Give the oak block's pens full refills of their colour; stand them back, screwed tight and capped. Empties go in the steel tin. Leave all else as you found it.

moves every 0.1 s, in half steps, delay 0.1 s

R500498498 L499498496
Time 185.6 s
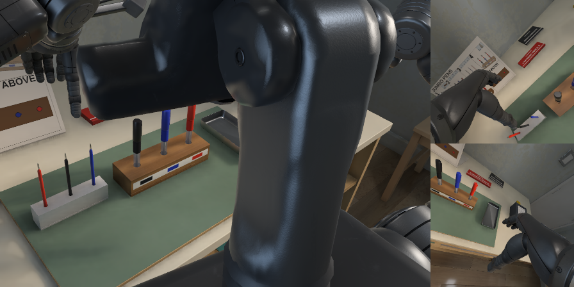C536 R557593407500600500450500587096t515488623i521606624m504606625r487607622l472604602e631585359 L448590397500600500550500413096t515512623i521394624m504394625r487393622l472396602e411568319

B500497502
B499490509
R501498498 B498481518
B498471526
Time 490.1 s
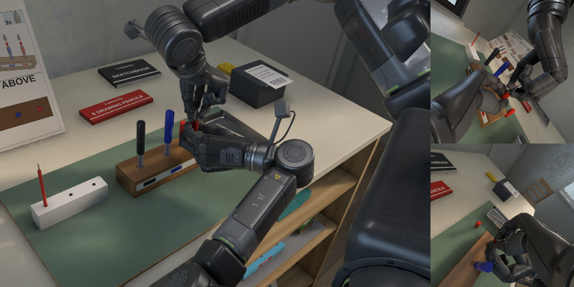C536 R503611422500600500557500582003t516537625i524554625m506556626r490540565l478539559e555537431 L503620421453521586588500548008t515465624i523442625m506442625r490457556l478458551e507638333

R501498498500420500500i499497499m500493497r500500497l501501497
R501496498500398500500r500500497e558490533
R502496500500394502500t499512496i499495498l500500498
R501498498500394502500t499513495r500500497l500500498
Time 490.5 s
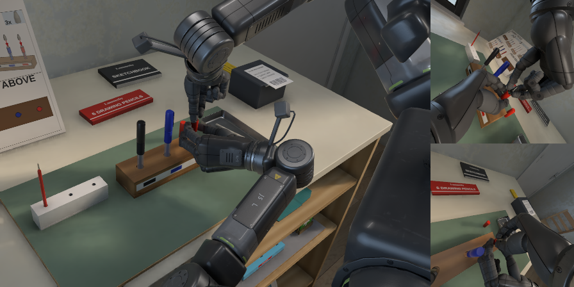C536 R503611422501600499506501600003t517537626i524555625m507555626r490540562l479540556e562536435 L503620422453521586588500548008t515465624i523442625m506442625r490457556l478458551e507638333

R500498498500392500500t498515495m499494497l500500498e588520556
R500498498500394500500t496515495i499494498r500500497l500501498
R500496498500394500500t493510497i499495499m500497499l500501498e599540556
R502496500499392502500t495511496m500496498r500501498l500501498
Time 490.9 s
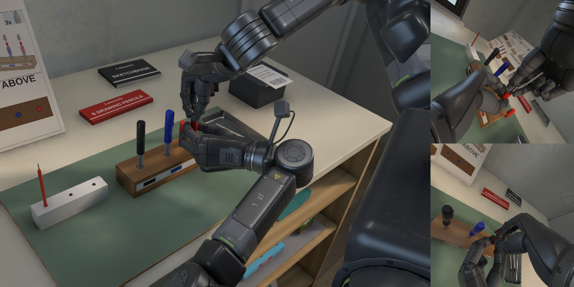C536 R503611422501600500436501577000t520539625i524555625m506552625r491540559l479540553e578539446 L503620422453521586588500548008t515465624i524442625m506442625r490457556l478458551e507638333

R502496500499394502500t498512496i498494498m500498499
R500498500500402502500t500514495i497492496l500501499e567552530 Lt501481494i498511496
R498498499500410500500i497491496r499501499
R498496499498416500500t498513495i498492497m500499499
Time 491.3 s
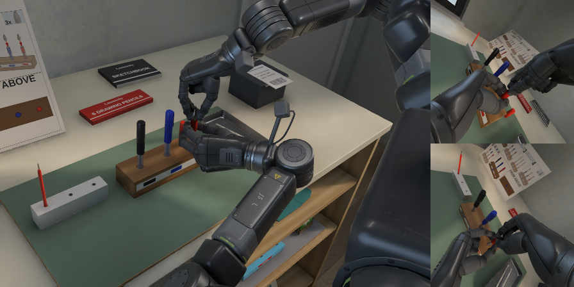C536 R503611422501600500401500515000t519540625i524557626m506548623r491541557l478541551e595550454 L503620422453521586588500548008t516465624i524442625m506442625r490457556l478458551e507638333

R498496499498416500500r499501499e514564523
R498498500498416500500t495512496m500501501r500502499e494578524
R500498500498410500500e474586519
R500498498498404499500 Lt499482494m500508497
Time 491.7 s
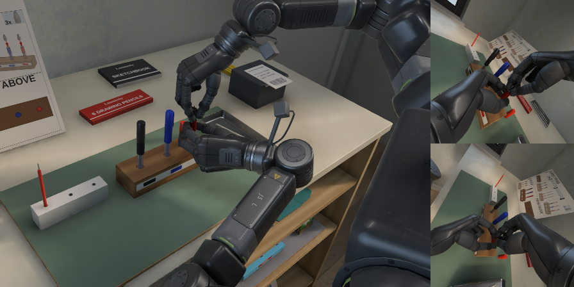C536 R503611422500600501410500457000t519542624i525558626m505547622r490543556l478542551e598561458 L503620421453521586588500548008t516464624i524441625m506442625r490457556l478458551e507638333

R499498496498398499500t498510496m500501501
R499496494498394499500
R498496492498392499500
R498496492498390499500
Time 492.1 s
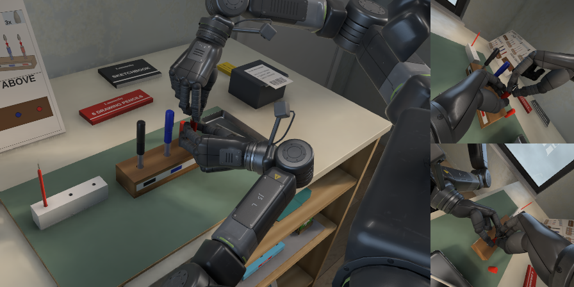C536 R503611423499600501459501409000t519542624i525558626m505547623r490543556l478542551e587571459 L503620421453521586588500548008t516464625i524442625m506441625r490457556l478458551e507638333

R500498492498390499500e398498470
R500496494499394496500e406488464
R502494493499426496500
R502494493499466496500
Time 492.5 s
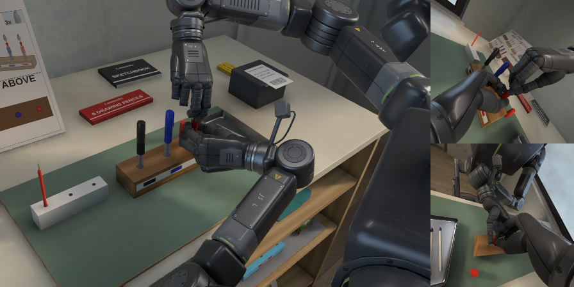C536 R502610423499600500531500405000t519542624i525558626m505547623r490543556l478542551e568571454 L503620421453521586588500548008t515465625i523442625m506441625r490457556l478458551e507638333

R503492495
R503490495
R500490494m501500499
hold
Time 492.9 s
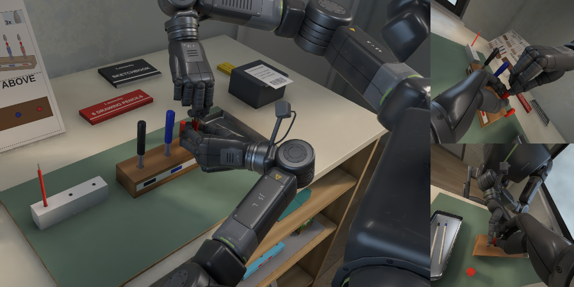C536 R503610423500600500538500407000t518542624i525557626m505547623r490543556l478542551e564571452 L503620421453521586588500548008t515465625i523443625m506442625r490457556l478458551e507638333

hold
hold
hold
hold
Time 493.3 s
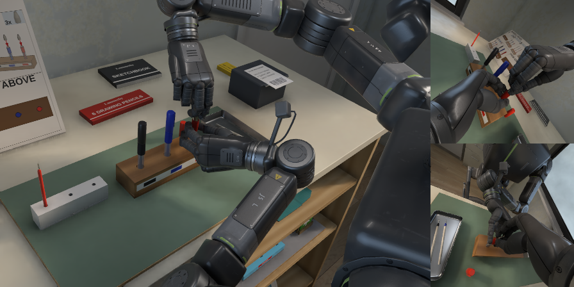C536 R502610422500600500538500408000t519542624i525558626m506547622r490543556l478542551e564571452 L503620421453521586588500548008t515465625i523443625m506442625r490457556l478458551e507638333

hold
R501498498
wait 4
Lt499481493
hold
hold
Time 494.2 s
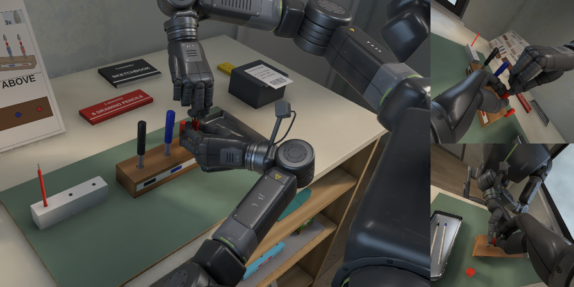C536 R502610423500600499538499408000t519542624i525558626m506547622r490543556l478542551e564571452 L503620421453521586588500548008t515465625i523443625m506442625r490457556l478458551e507638333

R501494496t499508497i498493497
R501492496t499503499i499497499
R503486495t500499500i500501500
R503480495t500499500i500501500m500501500
R501476496t500499500i500502500m500503500
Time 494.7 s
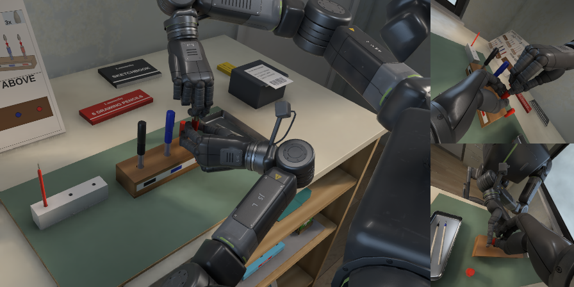C536 R503609422501600499538499408000t519540624i525558626m506547622r490543556l478542551e564571452 L503620421453521586588500548008t515465625i523443625m506442625r490457556l478458551e507638333

R499482496t500499500
R500488498i500501500
Rt498498500i499499500m500504502r500498503l501498502
Rt497498500i499498499m500505502r500499503l501498503
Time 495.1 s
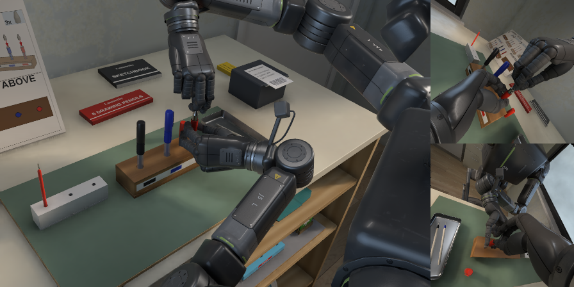C536 R502606422501600499538499408001t519539624i525560626m506550622r490543556l478542551e563570452 L503620422453521586588500548008t515465625i524442625m506442625r490457556l478458551e507638333

Ri499497499m500505502r500498507l500498506
Rt498499500m500504502r500500504l500500504
R501490498r500499502l500500502
R501476498r500500502l500500502
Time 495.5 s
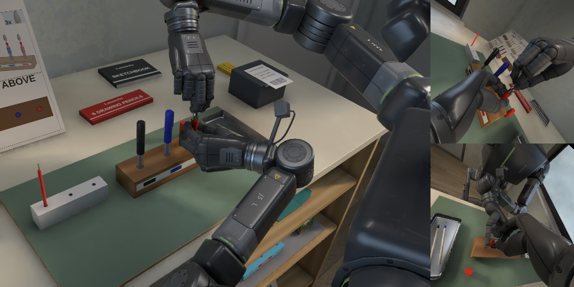C536 R502606422501600499538499408004t516537624i524557625m506556625r490541562l478540557e563570452 L503620422453521586588500548008t515465625i524442625m506442625r490457556l478458551e507638333

R501464496
R501460496
R501468498r500500502l501500501
Rl501500501
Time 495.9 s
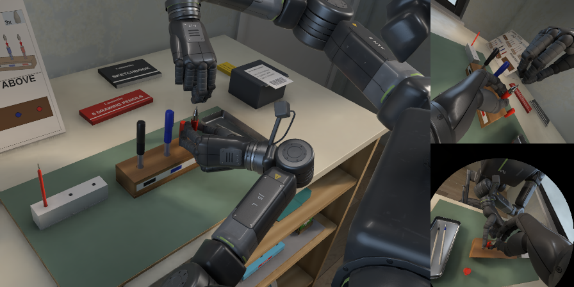C536 R503599422500600500538499407004t516537624i524557625m506556625r490541564l478539558e563567451 L503620421453521586588500548008t515465625i524442625m506442625r490457556l478458551e507638333

hold
R499498496r500499501l500500501
hold
R500498498500502502500t499497500i500503500m500504500 Lt499485495i499507498m500506498
